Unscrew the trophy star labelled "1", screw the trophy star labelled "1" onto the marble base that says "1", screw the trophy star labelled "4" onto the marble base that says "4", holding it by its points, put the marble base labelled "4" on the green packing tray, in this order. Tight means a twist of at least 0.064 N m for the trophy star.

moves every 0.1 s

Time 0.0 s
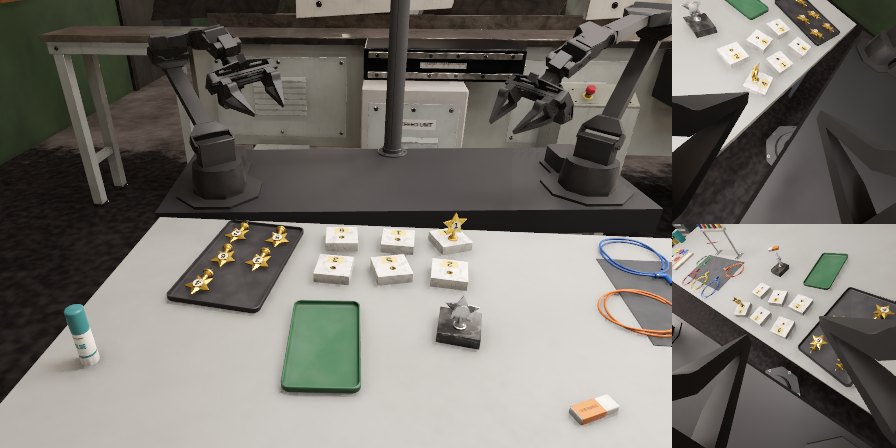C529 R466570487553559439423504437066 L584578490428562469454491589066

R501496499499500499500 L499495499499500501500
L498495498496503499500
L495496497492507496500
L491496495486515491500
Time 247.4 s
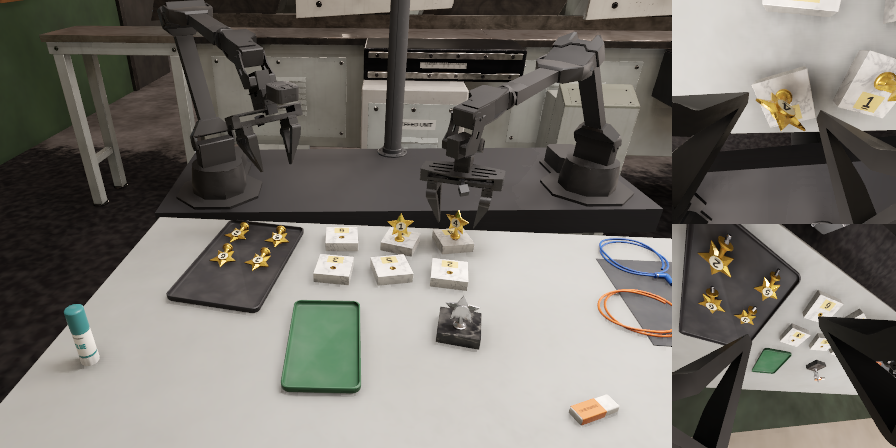C529 R469593474517594471579505561065 L558616461499600505407497536066

L497480499499433501500
L497480499499433501500
L497481499499433501500
L497481499499432501500
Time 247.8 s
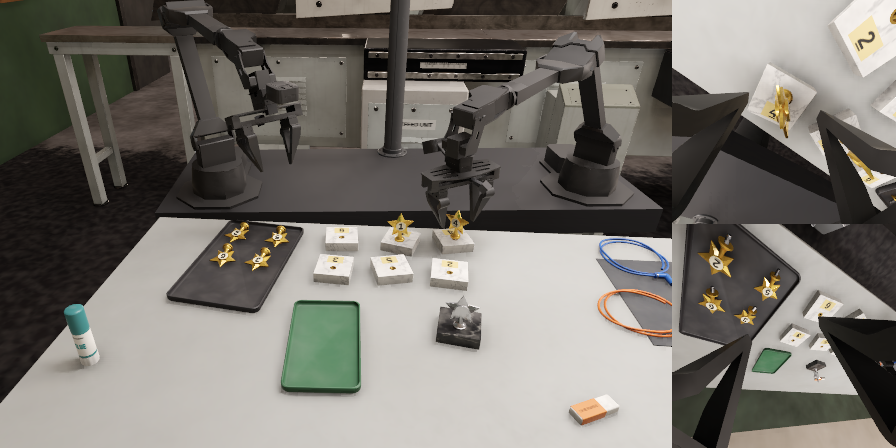C529 R469593474517594471579505561065 L558616461499600505413501451066

L497481499499432501500
L497481499499432501500
L497481498499433501500
L497482498500433501500
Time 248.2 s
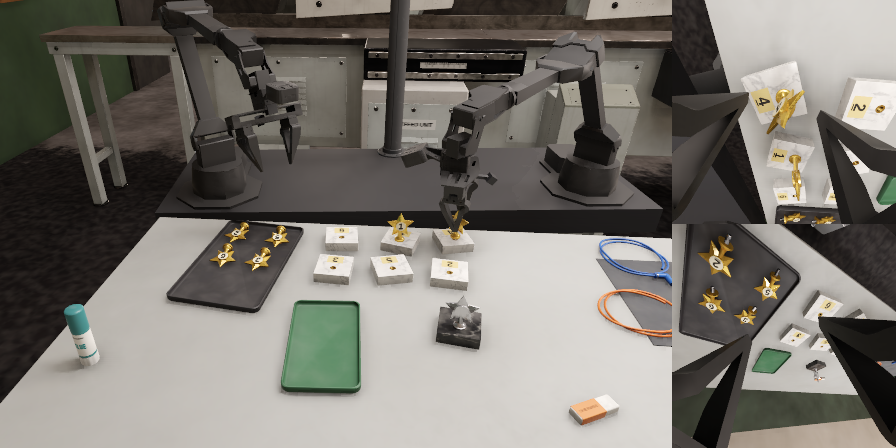C529 R469593474517594471579505561065 L558616460499600505463504407066

L497482498500433501500
L497482498500432501500
L497482498499432501500
L497482498499443501500
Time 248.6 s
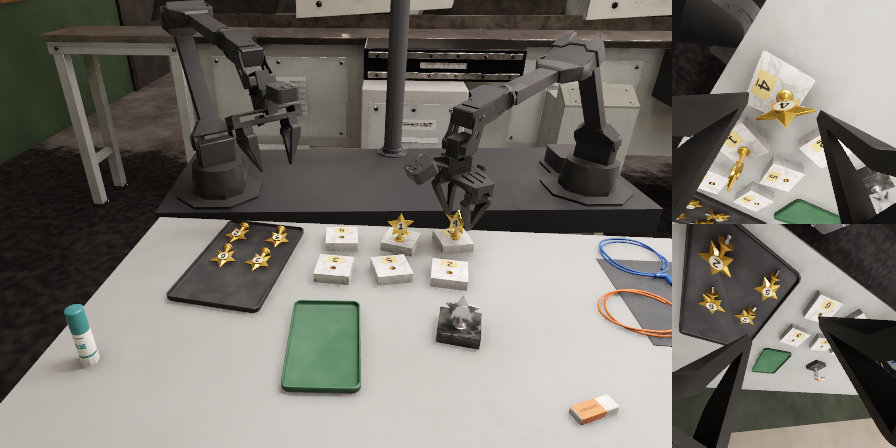C529 R469593474517594471579505561065 L558616461499600505548505412066

L497482498498464502500
hold
hold
hold
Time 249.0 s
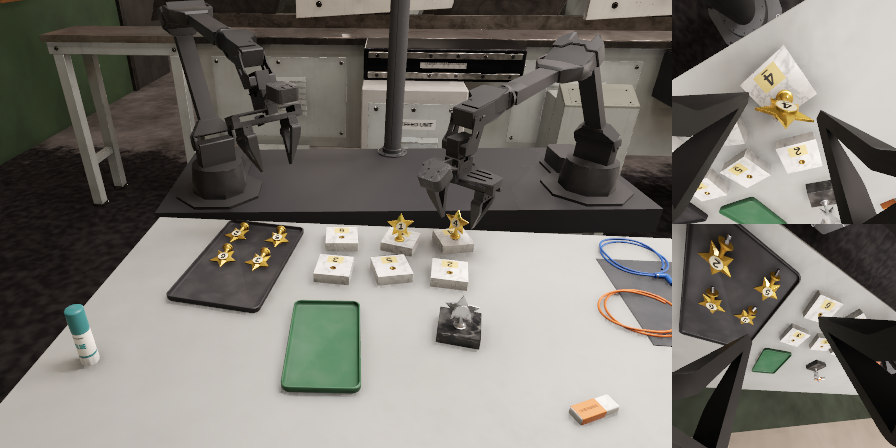C529 R469593474517594471579505561065 L558616461499600505572504431066

hold
L497482498497500504460
L497482498497500504460
L497482498497500504460
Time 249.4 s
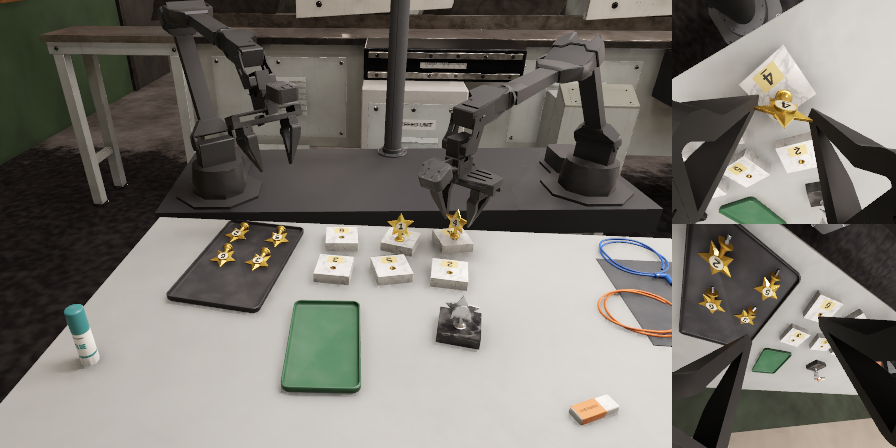C529 R469593474517594471579505561065 L558616460499600505573504431049

L497482498498500503490
L500489500499500502490
L504501502500500499490
L506507502501512499500
L506507502501534500500
L505507502501554501500
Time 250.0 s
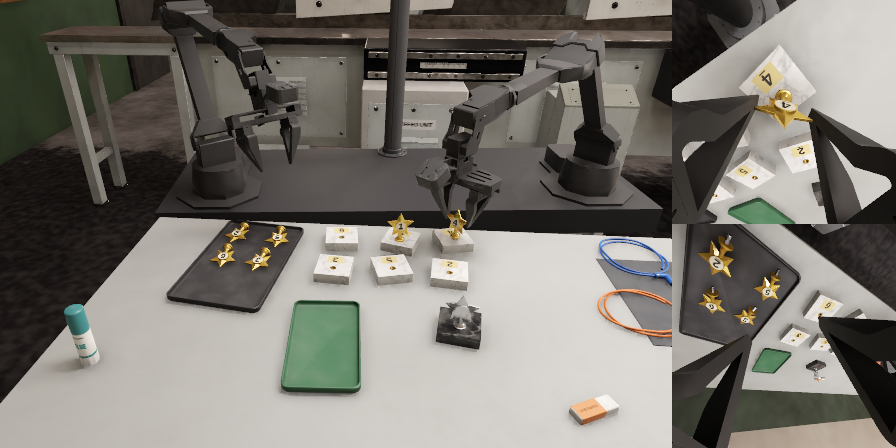C529 R469593474517594471579505561065 L558616461498600504563504422049

L505507502501564501500
L504507502501567501500
L504507501501568501500
L504507501501568501500
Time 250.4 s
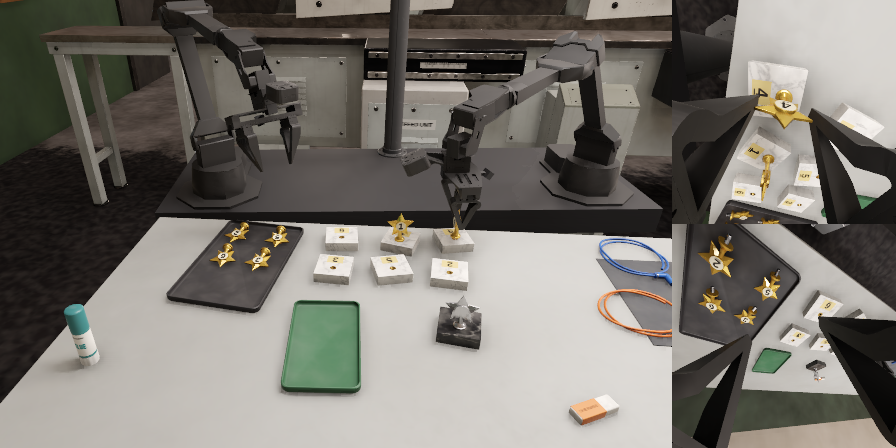C529 R469593474517594471579505561065 L558616461499600504493504400049

L504507501501568501500
L504507501501567501500
L503507501501567501500
L503507501501568501500
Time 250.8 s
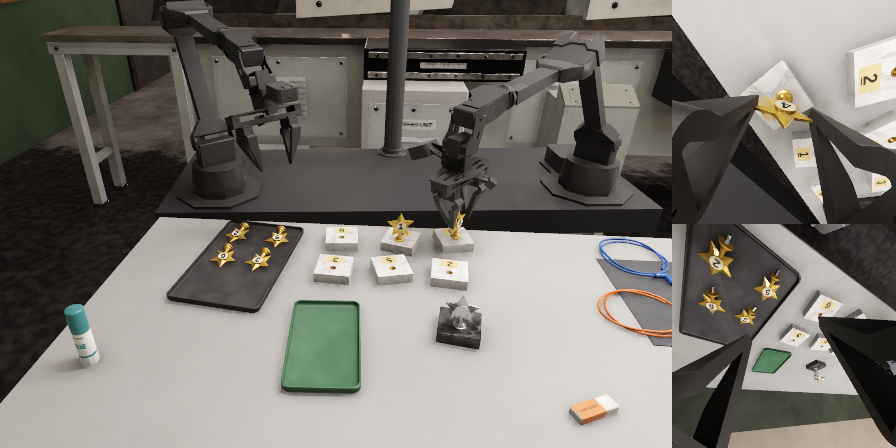C529 R469593474517594471579505561065 L558616461499600504425502434048

L503507501501568501500
L502507502501568502500
L502507502501568502500
L502507502501568502500
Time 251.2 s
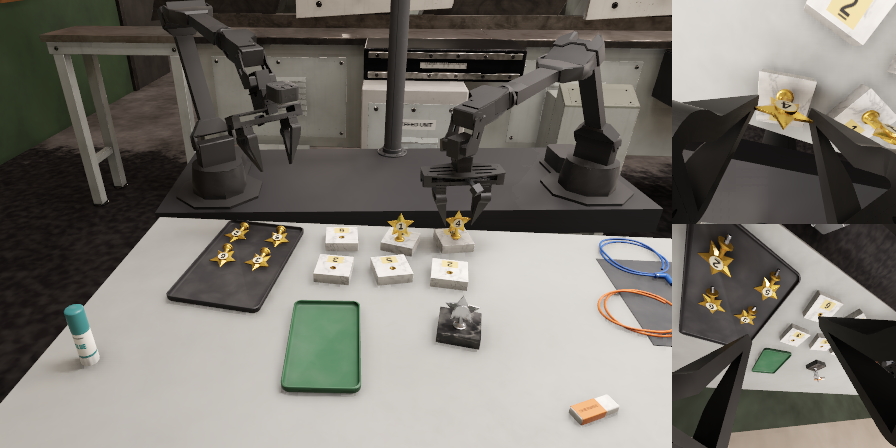C529 R469593474517594471579505561065 L558617461499600505400499506048

L502506501501568502500
L500499500500556503500
L496487498498535504500
L494481497497516505518
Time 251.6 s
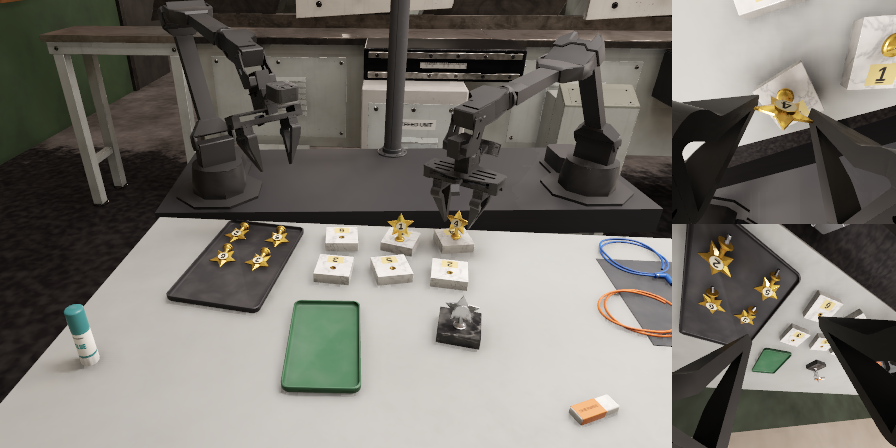C529 R469593474517594471579505561065 L559617461500600505425497566048

L494480497
hold
hold
L496482497498488503500
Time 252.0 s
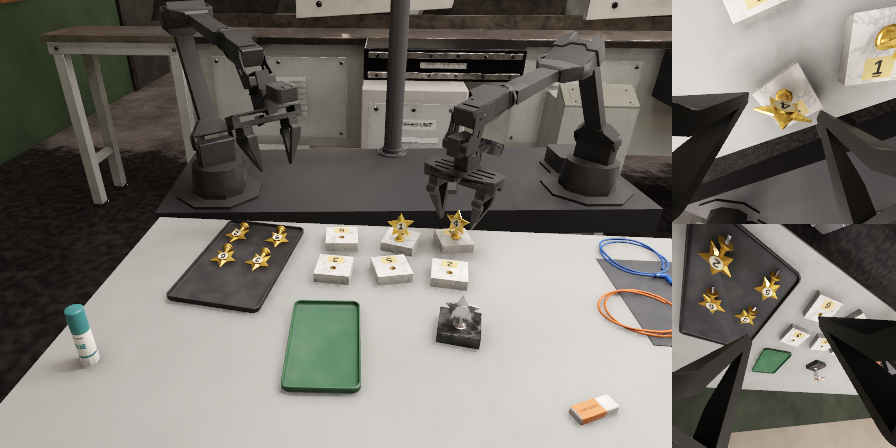C529 R469593474517594471579505561065 L558616460499600504427496569066

L496483498499467503500
L496483498499446502500
L496484498500435501500
L496484498500432501500
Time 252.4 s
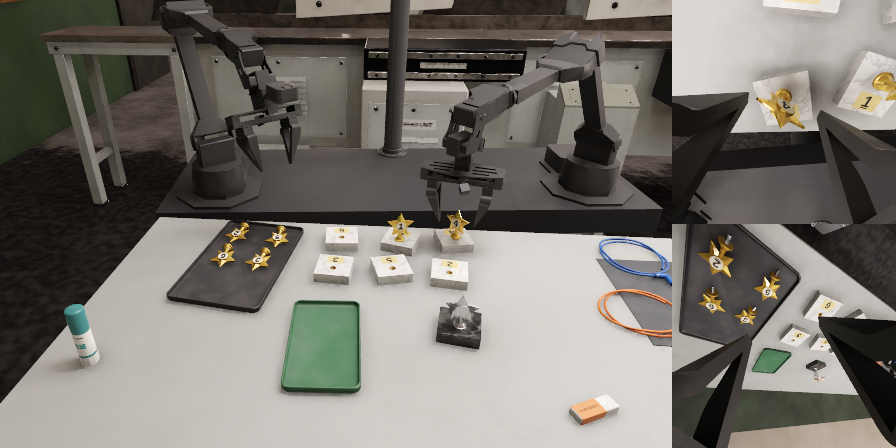C529 R469593474517594471579505561065 L558616460498600505404497527066

L496485498500432501500
L497485498500432501500
L497485498500431501500
L497485498500431501500
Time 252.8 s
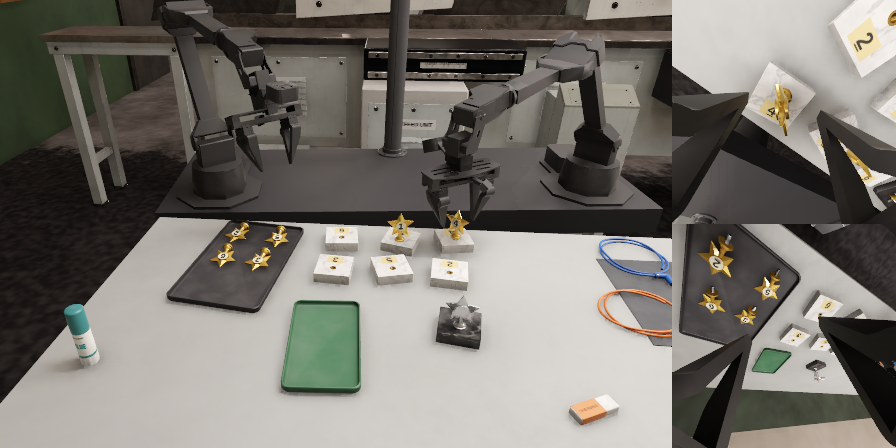C529 R469593474517594471579505561065 L558616460498600505409500459066

L497485498500431501500
L497484498500432501500
L497485498500431501500
L497485498500431501500
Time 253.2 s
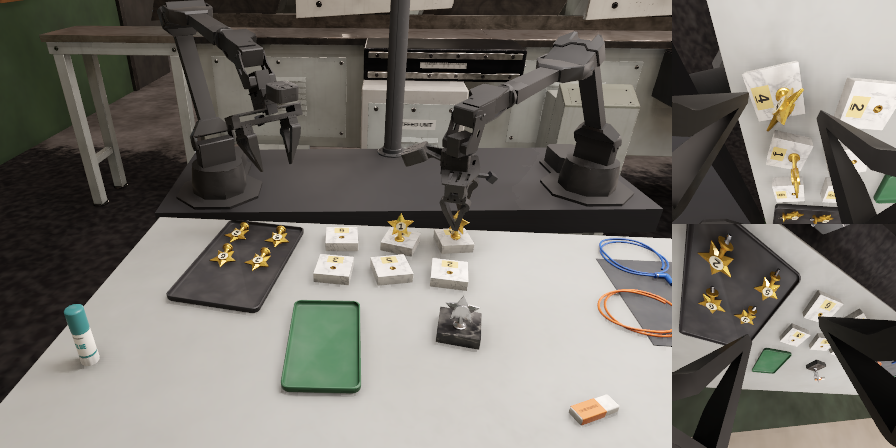C529 R469593474517594471579505561065 L558616460498600504464504407066

L497485498500431501500
L498485498500432501500
L498485498500432501500
L498485498500443501500
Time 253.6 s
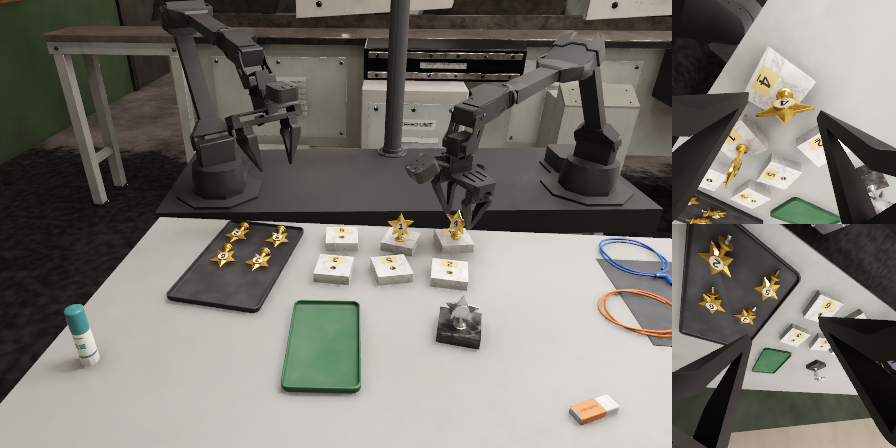C529 R469593474517594471579505561065 L558616460498600504550505414066

L498485498499464502500
hold
hold
L498485498498498503500
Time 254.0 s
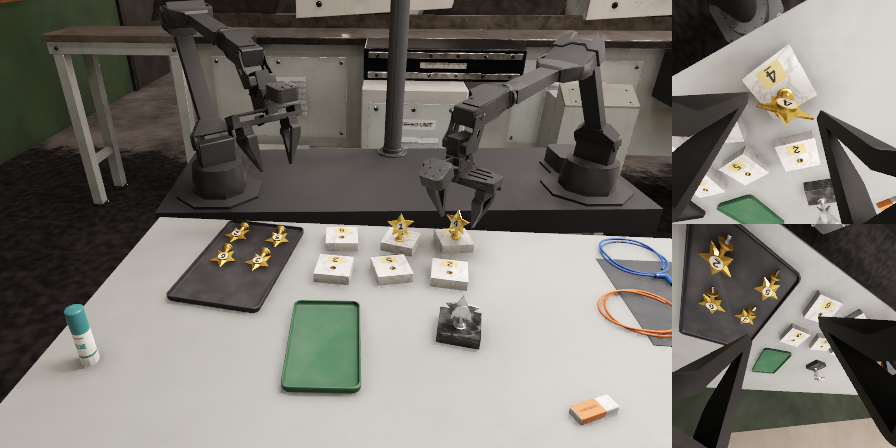C529 R469593474517594471579505561065 L558616460498600504574504433066

hold
hold
L498485498498499503460
L498485498498500503460
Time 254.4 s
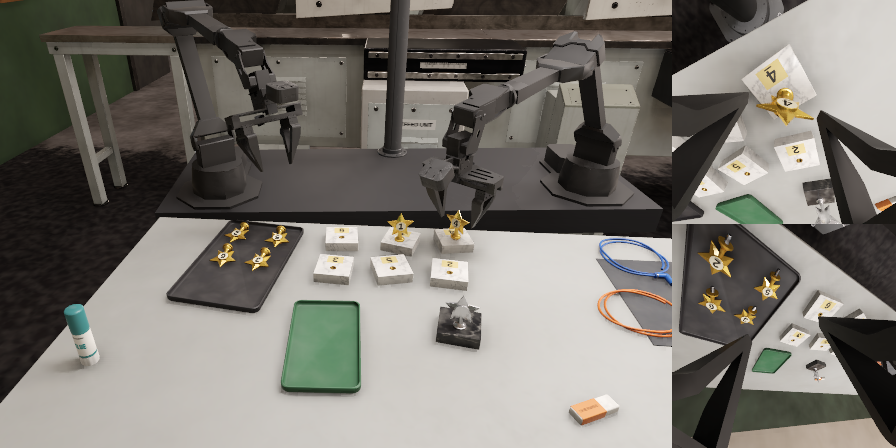C529 R469593474517594471579505561065 L558616460498600504574504433058

L498485498498500503460
L498485498498500503490
L500492500499500501490
L503503502500500499490
L504509503501512498500
L504510503501534499500
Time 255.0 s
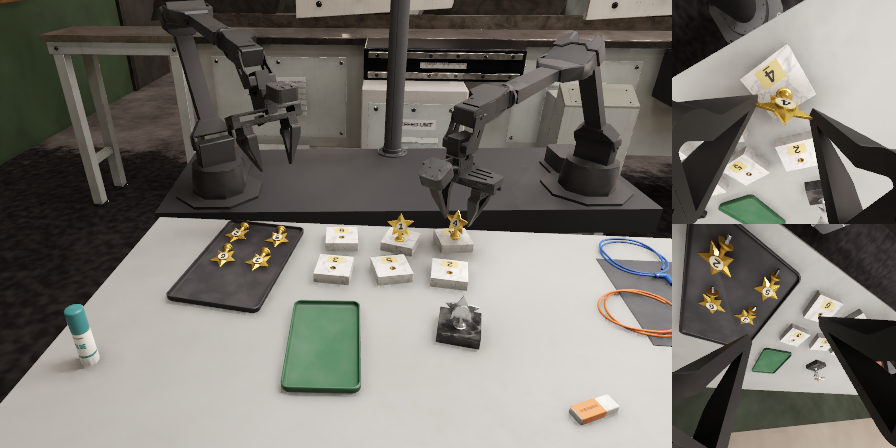C529 R469593474517594471579505561065 L558616460498600504573504432050

L504510503501554500500
L504510503501565501500
L504509502501568501500
L504509502501569501500
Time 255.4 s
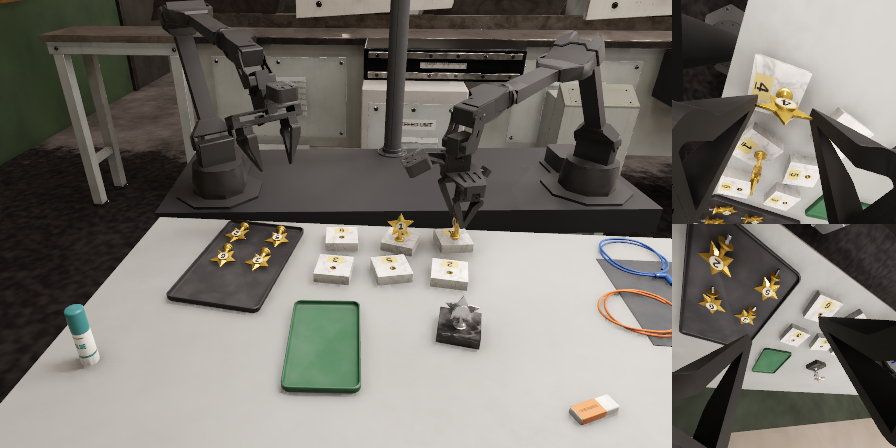C529 R469593474517594471579505561065 L558616461498600504506504400050

L504509502501569501500
L504509501501569501500
L504509501501568501500
L504509501501568501500
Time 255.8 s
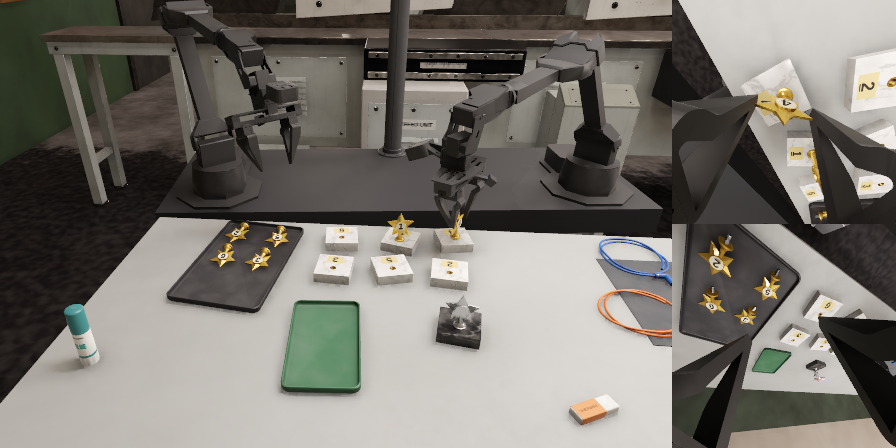C529 R469593474517594471579505561065 L558616461498600505433502426050

L504509501501568501500
L504509501501568502500
L503508501501568502500
L503507500501568502500
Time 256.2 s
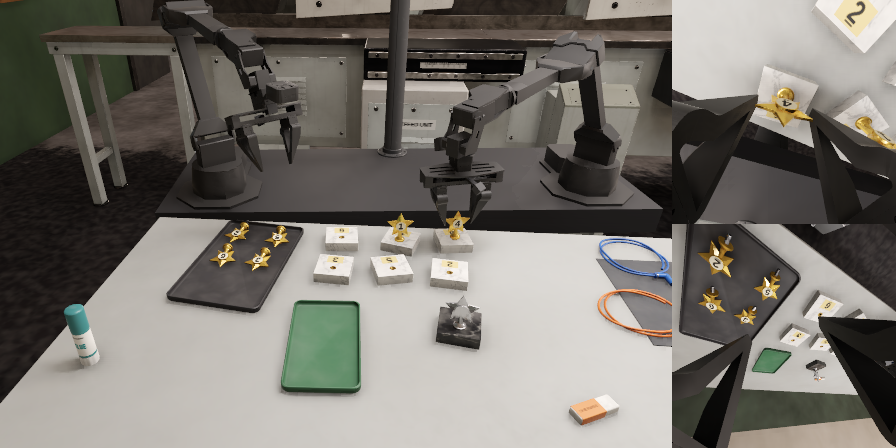C529 R469593474517594471579505561065 L558616461499600505400499495050

L502507500501568502500
L502507500501569502500
L500500499499557503500
L497489497497536505500
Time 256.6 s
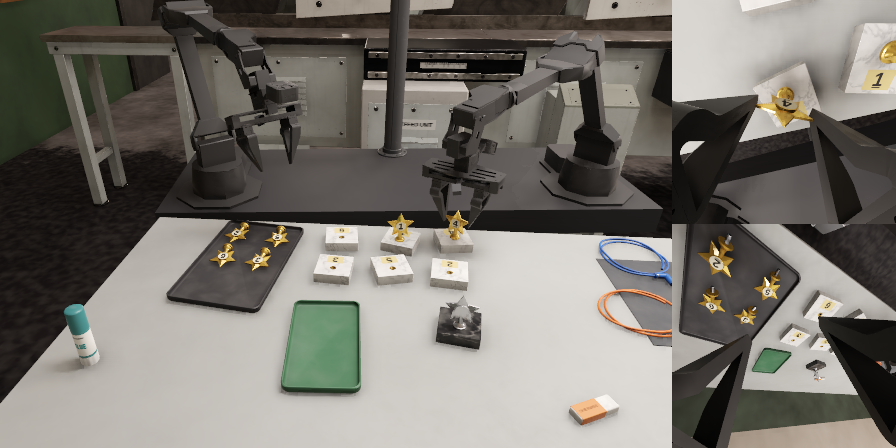C529 R469593474517594471579505561065 L558616461500600505422497562050

L495484496497516505517
L495483496497505505500
hold
hold
L496483497497488504500
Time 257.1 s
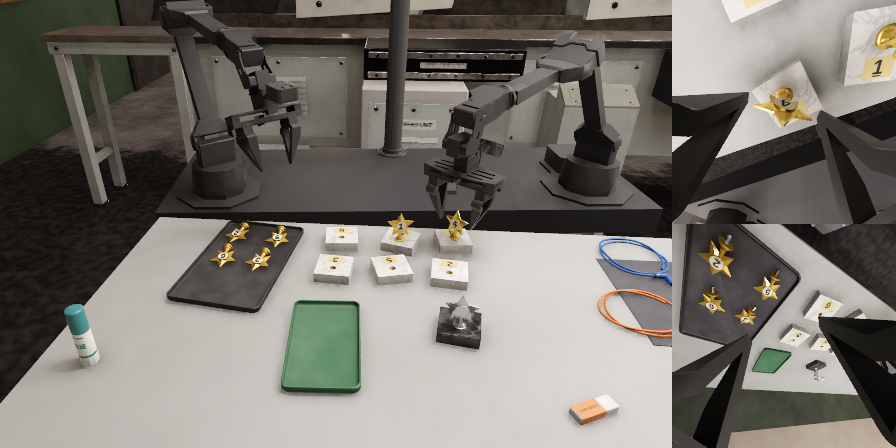C529 R469593474517594471579505561065 L558616461499600505427496569066

L496483497498466503500
L497483497499446502500
L498483498500435501500
L498483498500432501500
